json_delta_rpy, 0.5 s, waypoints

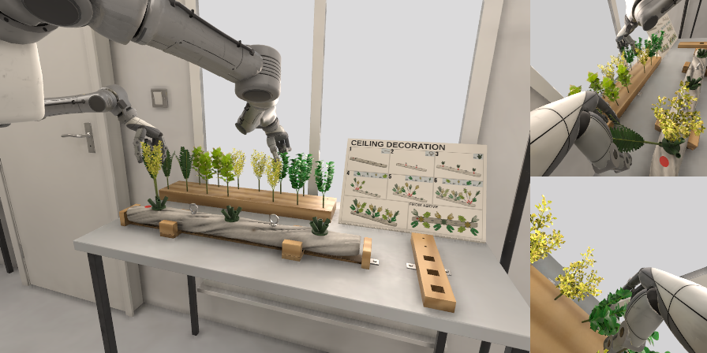R 846 -281 129, 2 -26 -97, 100 7 0, 51, tips 11 5 134, 16 97 136, 6 47 80, -11 43 71. L 574 91 163, -25 -18 -95, -87 48 14, 36, tips 13 -15 134, 17 -87 135, 7 -49 68, -11 -47 61. Base. Camera -230 -679 397, 88 38 -27, 39 -92 0

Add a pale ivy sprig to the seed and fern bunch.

{"right": {"thumb": {"thumb_x": 0.2, "thumb_y": 0.3, "thumb_z": 0.0}, "index": {"index_x": 0.0, "index_y": 0.2, "index_z": 0.0}, "middle": {"middle_x": 0.0, "middle_y": 0.0, "middle_z": 0.1}, "ring": {"ring_x": 0.0, "ring_y": 0.0, "ring_z": -0.8}}, "left": {"position": {"x": 25.5, "y": 15.9, "z": 31.3}, "rotation": {"roll": 0.2, "pitch": -0.3, "yaw": -0.1}, "grip": 0.44, "thumb": {"thumb_x": -0.7, "thumb_y": 6.3, "thumb_z": -0.1}, "index": {"index_x": 0.0, "index_y": -6.1, "index_z": 0.0}, "middle": {"middle_x": 0.0, "middle_y": 1.6, "middle_z": 10.9}, "ring": {"ring_x": 0.1, "ring_y": 3.0, "ring_z": 10.1}}, "base": {"forward": -0.1, "left": -0.1, "turn_left": 0.0}}
